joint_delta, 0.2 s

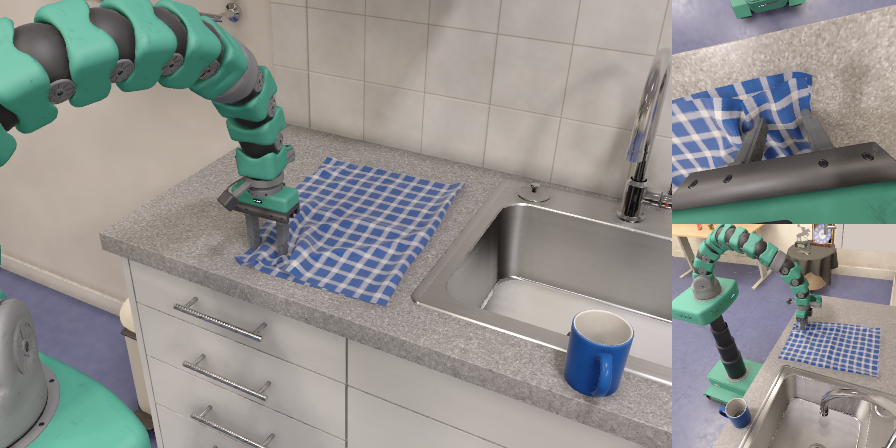R joints -36 17 30 16 -42 18 7, 627 23 15, 2 0 -100, -5 100 0, 48. Torso joints 437. Camera -257 -625 713, 74 43 -51, 49 -87 -1

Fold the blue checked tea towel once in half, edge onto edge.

R505501501499501500487526
